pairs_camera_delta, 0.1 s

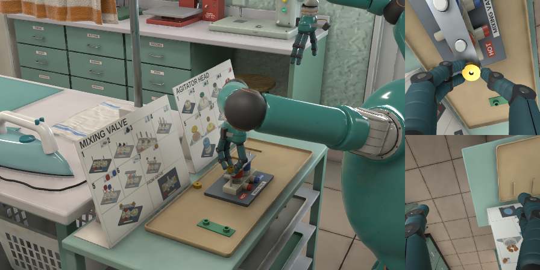R 370 -284 1841, -1 92 40, -61 32 -73, 126, tips 0 -75 146, 12 74 147, -12 74 147. L 87 92 1516, -2 91 42, 59 35 -73, 20, tips 0 20 145, 12 -18 147, -12 -18 146. Base. Camera 798, 0 -92 -40

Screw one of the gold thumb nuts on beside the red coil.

R: position x=+0 y=+0 z=+0 | L: position x=+0 y=-2 z=+0 rotation rx=+0.1 ry=-18.3 rz=-8.0 grip=+5 thumb thumb_x=+0 thumb_y=+3 thumb_z=+0 index index_x=+0 index_y=-3 index_z=+0 middle middle_x=+0 middle_y=-3 middle_z=+0 | base forward=+0 left=+0 turn_left=+0.0
